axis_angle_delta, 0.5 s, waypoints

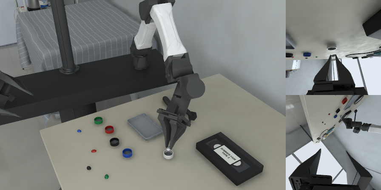R 333 -199 165, 76 63 -18, -37 64 67, 75. L 568 198 44, 46 -60 -66, 80 59 2, 12. Camera 1247 -135 727, -79 29 -55, 37 93 -4

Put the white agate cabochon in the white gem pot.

left position: 0.0 0.0 -0.9; rotation: -0.11 0.98 0.14 0.5; gripper: 1.1
